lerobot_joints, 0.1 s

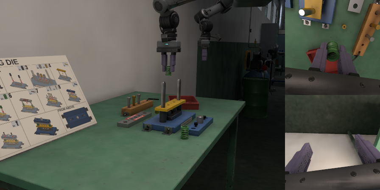R joints 48 73 -84 133 -71 -32 144, 245 -306 1067, 0 0 -100, 0 100 0, 94. L joints 22 65 -39 106 -83 -27 16, 360 393 1052, 0 0 -100, 98 -21 0, 26. Torso joints 678. Base. Camera 139 1605 1160, 27 -95 -18, -96 -27 0
{"right_j1.pos": 47.9, "right_j2.pos": 72.6, "right_j3.pos": -84.0, "right_j4.pos": 133.0, "right_j5.pos": -71.4, "right_j6.pos": -31.9, "right_j7.pos": 144.4, "right_grip.pos": 100, "left_j1.pos": 21.9, "left_j2.pos": 64.6, "left_j3.pos": -39.0, "left_j4.pos": 106.2, "left_j5.pos": -82.8, "left_j6.pos": -26.6, "left_j7.pos": 15.6, "left_grip.pos": 28, "t1.pos": 677.9, "forward.pos": 0.0, "left.pos": 0.0, "turn_left.pos": 0.0}

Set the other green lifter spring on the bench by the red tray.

{"right_j1.pos": 48.0, "right_j2.pos": 72.7, "right_j3.pos": -83.9, "right_j4.pos": 133.1, "right_j5.pos": -71.5, "right_j6.pos": -31.8, "right_j7.pos": 144.5, "right_grip.pos": 100, "left_j1.pos": 32.1, "left_j2.pos": 58.8, "left_j3.pos": -51.0, "left_j4.pos": 100.7, "left_j5.pos": -80.8, "left_j6.pos": -28.3, "left_j7.pos": 17.5, "left_grip.pos": 1, "t1.pos": 677.2, "forward.pos": 0.0, "left.pos": 0.1, "turn_left.pos": 0.0}
